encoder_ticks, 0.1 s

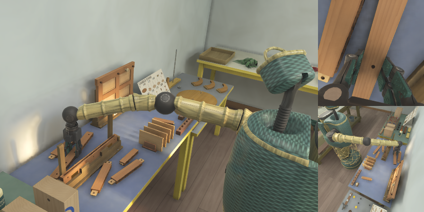R joints 96 -6 55 33 124 77 109, 992 103 25, 0 0 -100, -97 -25 0, 41. Torso joints 529. Base. Camera 88 1049 995, 36 -81 -46, -89 -45 8
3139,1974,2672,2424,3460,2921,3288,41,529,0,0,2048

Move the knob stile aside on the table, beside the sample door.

3155,1983,2676,2443,3462,2926,3298,27,529,0,0,2048
